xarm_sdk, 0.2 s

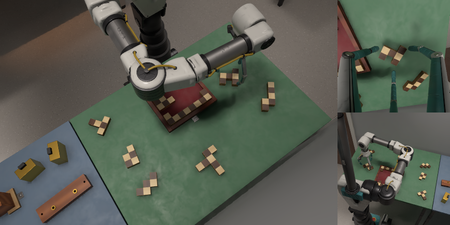R 452 111 53, 0 0 -100, 69 72 0, 99, tips 0 -56 200, 49 28 200, -49 28 200. Base. Camera 796 -373 961, -35 17 -92, 57 82 -7
arm.set_servo_cartesian([451.5, 110.7, 52.8, -179.9, 0.1, 136.0])
arm.set_gripper_position(483)
arm.move_thumb(0.0, -56.1, 200.1)
arm.move_index(48.8, 27.7, 199.6)
arm.move_middle(-48.7, 27.8, 199.6)
base.move(0.0, 0.0, 0.0)

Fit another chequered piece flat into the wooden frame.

arm.set_servo_cartesian([451.0, 113.2, 48.4, -180.2, -0.4, 138.3])
arm.set_gripper_position(485)
arm.move_thumb(0.0, -56.3, 200.1)
arm.move_index(48.3, 27.6, 199.6)
arm.move_middle(-48.6, 27.7, 199.6)
base.move(0.0, 0.1, 0.0)
